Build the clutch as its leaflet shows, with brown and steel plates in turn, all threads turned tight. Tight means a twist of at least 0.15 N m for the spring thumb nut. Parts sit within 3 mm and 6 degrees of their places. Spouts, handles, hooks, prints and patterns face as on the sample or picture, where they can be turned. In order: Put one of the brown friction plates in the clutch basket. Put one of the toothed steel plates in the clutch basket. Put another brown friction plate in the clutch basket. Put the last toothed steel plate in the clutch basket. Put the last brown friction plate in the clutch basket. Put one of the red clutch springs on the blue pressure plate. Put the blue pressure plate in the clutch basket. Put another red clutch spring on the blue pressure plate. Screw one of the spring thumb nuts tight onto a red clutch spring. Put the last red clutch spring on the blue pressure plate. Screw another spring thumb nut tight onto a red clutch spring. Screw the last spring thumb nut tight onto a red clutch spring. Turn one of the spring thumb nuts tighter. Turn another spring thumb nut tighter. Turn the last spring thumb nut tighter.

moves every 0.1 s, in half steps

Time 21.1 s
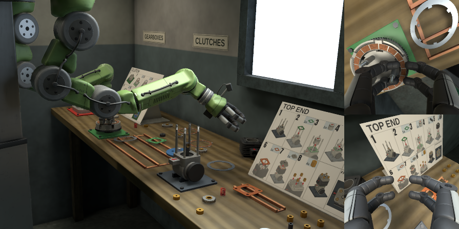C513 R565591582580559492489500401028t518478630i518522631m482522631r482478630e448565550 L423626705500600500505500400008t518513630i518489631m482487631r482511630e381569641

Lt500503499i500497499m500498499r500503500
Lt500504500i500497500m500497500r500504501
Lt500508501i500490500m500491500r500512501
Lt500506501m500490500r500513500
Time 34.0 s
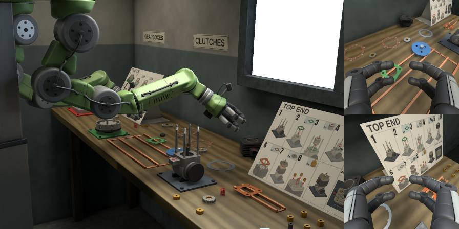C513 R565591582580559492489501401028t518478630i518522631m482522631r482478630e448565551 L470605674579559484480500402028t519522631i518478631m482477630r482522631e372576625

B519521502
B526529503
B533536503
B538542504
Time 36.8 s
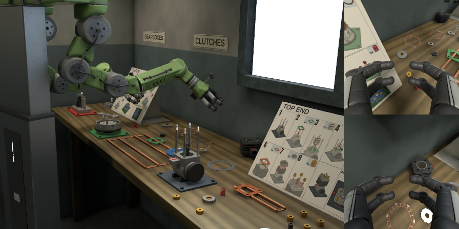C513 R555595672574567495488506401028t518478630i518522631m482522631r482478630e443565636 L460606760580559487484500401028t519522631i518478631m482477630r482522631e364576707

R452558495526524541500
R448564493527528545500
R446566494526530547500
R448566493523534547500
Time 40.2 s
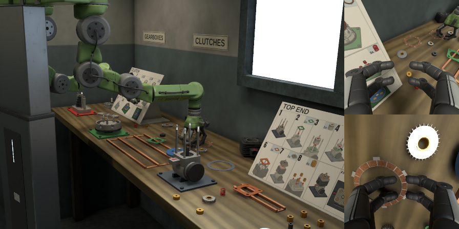C513 R528641672501600500428500431015t518484630i518515630m482515630r482485630e458567640 L460606760580559487484499401028t519522631i518478631m482477630r482522631e364576707

R496502498t500503500i500496500m500496500r500504500 L499496499
R496492498i500496501m500496501r500504501 L499476499
R496478498t500503501i500496501m500496501r500504501 L499454499
R496452501t500499500i500499500m500499500r500501500 L499440499
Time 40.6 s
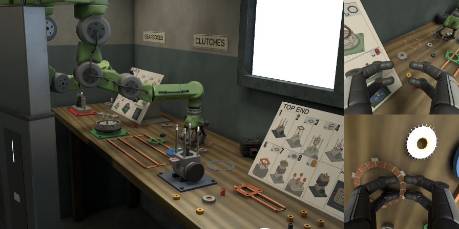C513 R527639672500600500428500431010t518486631i518512631m482512631r482488632e457566640 L460601760580559487484499401028t519522631i518478631m482477630r482522631e364575707

R487434506t500502498i500496497m500496497r500505496e493470501 L497438500e504492504
R457438528501502501500t500505496i500492494m500492494r500509493 L497448500
R424458550501504501500t500507496i500491494m500490494r500511493 L497460500
R400474566499504501500t500507496 L497480500
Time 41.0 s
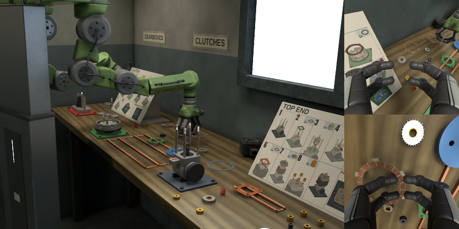C513 R519628677500600501427501432010t518486631i518511630m482512630r482488631e451562640 L460591760580559487484499401028t519522631i518478631m482477630r482522631e365573709

R391478574499504501500
R386480573e448512499
R383480568501498501500e452522495 Le500492500
R381478562501490501500e456520493
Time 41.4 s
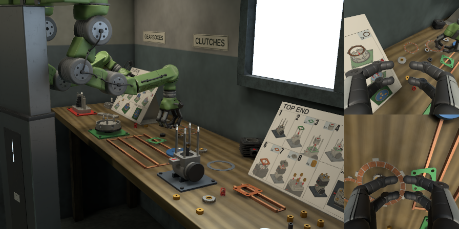C513 R497624692501600500426500433009t518486631i518511630m482512630r482488631e440565639 L460590760580559486484499401028t519522631i518478631m482477630r482522631e365572709

R379474557501484501500 L500496497
R377476552500480503500e466508493 Le501500501
R376472550500476503500e473504494 L499498499
R374472549501472501500e477498499
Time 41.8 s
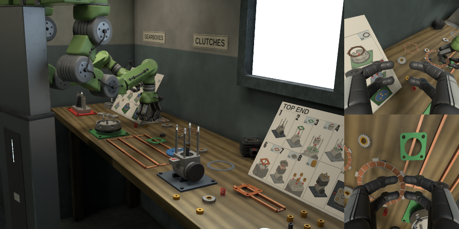C513 R472618703501600500436500423009t518486631i518511630m482512630r482488631e433567637 L460590760580559486484499401028t519522631i518478631m482477630r482522631e365571709

R373472547501470501500e481494503
R374472546500470503500e485504513 Le500498500
R374472546500472503500
R376472545501472501500
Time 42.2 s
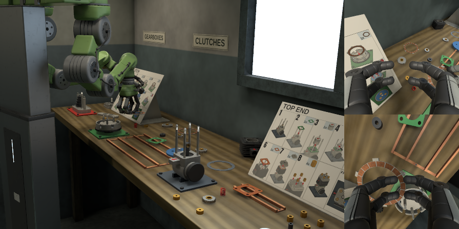C513 R446613713501600500453500412009t518486631i518511630m482512630r482488631e429566639 L460590760580559487484499401028t519522631i518478631m482477630r482522631e365571709

R382474536501470501500
R400484515500464503500
R424496488500460503500
R452506462501458501500e493510466 Le500498500
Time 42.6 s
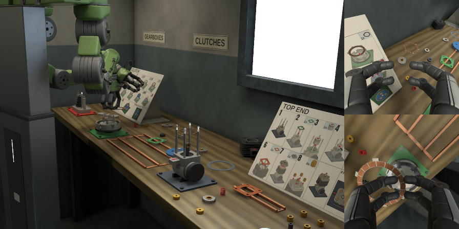C513 R426609716501600500476500403009t518486631i518511630m482512630r482488631e426564641 L460590760580559486484499401028t519522631i518478631m482477630r482522631e365571709

R476514446501462501500e498516450 Le500496500
R493516447501468501500e501512450
R501514456499476501500e502504460
R501508475
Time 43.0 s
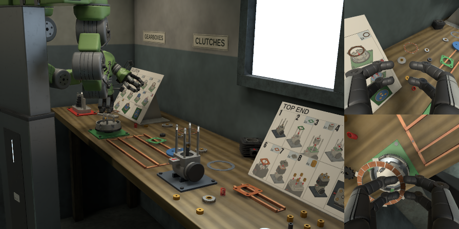C513 R423612707500600501499501400009t518486631i518511630m482512630r482488631e426567631 L460590760580559487484499401028t519522631i518478631m482477630r482522631e365570709

R500502492500496500500
hold
hold
hold
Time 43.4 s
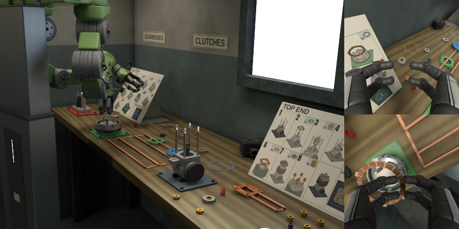C513 R423613706500600500501500400009t518486631i518511630m482512630r482488631e426567630 L460590760580559487484499401028t519522631i518478631m482477630r482522631e365570709

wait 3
R500500497
hold
R500500497
Rt500507495i500492495m500491495r500511492
hold
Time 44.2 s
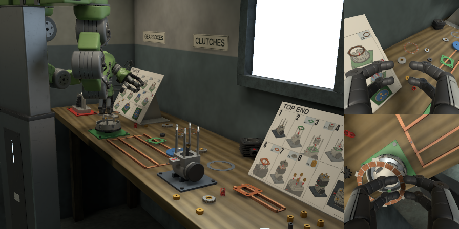C513 R423613706500600500501500400009t518486631i518511630m482512630r482488631e426567630 L460590760580559487484499401028t519522631i518478631m482477630r482522631e365570709

R499504499
R499524496507502499500
R499546496511502498500
R499550496510502496500
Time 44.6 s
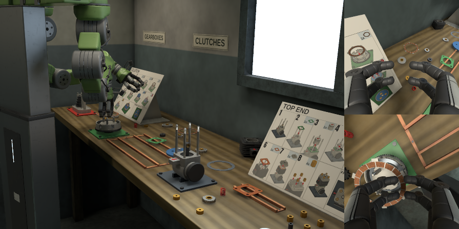C513 R423618705501600504500504400009t518487630i518512631m482513631r482488630e426571627 L460590760580559486484499401028t519522631i518478631m482477630r482522631e365570709

R497542497507502499500
R499532499
R500524497
R500514497
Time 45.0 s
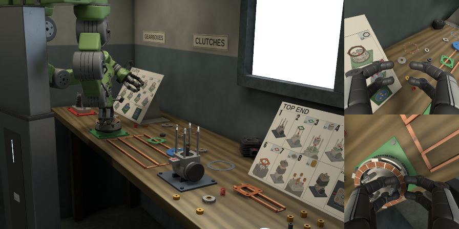C513 R423625705501600507499507400009t518487630i518512631m482513631r482488630e426574625 L460590760580559487484499401028t519522631i518478631m482477630r482522631e365570709

hold
R499500499501500499500
hold
hold
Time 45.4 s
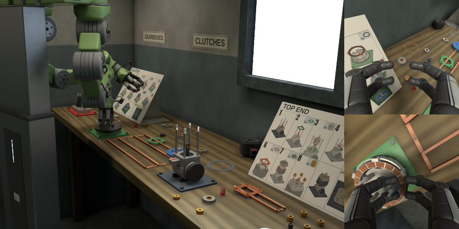C513 R423626705501600508499508400009t518487630i518512631m482513631r482488630e426575624 L460590760580559487484499401028t519522631i518478631m482477630r482522631e365570709

Rt500504498i500493496m500492496r500508496
Rt500501499i500497499m500497499r500503499
Rt500499500i500501500m500501500r500499500
Rt500499500i500502500
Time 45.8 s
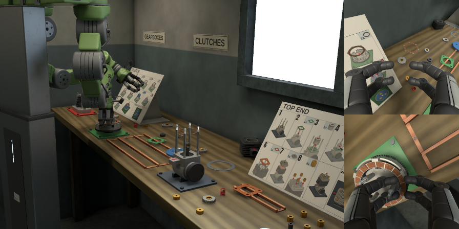C513 R423626705501600508499508400010t518486630i518511630m482513630r482488630e426575624 L460590760580559487484499401028t519522631i518478631m482477630r482522631e365570709

Rt500498500i500503500m500503500r500498500
Rt500497500i500503500m500504500r500497500
Rt500494500i500507500m500507501r500493500
Rt500494500i500508500m500510500r500492500
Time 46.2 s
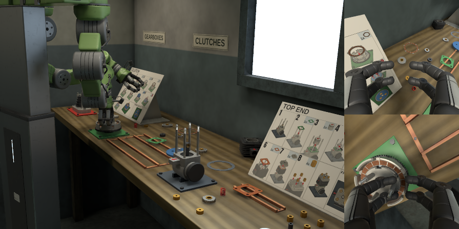C513 R423626705502600508499508400017t518483630i518515630m482516630r482485630e426575624 L460590760580559487484499401028t519522631i518478631m482477630r482522631e365570709

Rm500510500
Rm500506500
R500498500m500501500
Rm500498500
